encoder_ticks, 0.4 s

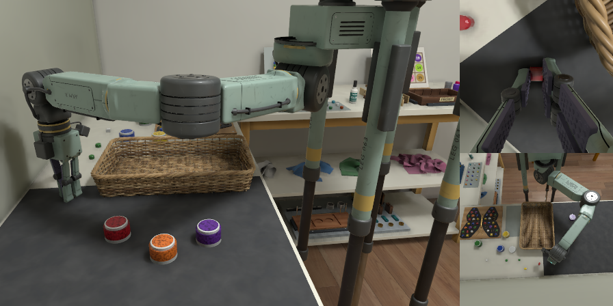R joints -44 95 92 91 85 88 80, 779 -13 23, 0 0 -100, -80 60 0, 15. Torso joints 610. Base. Camera 562 775 437, -19 -90 -40, -98 21 0
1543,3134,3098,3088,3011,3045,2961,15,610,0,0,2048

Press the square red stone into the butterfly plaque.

1543,3166,3067,3081,2979,3076,2966,0,610,0,0,2048
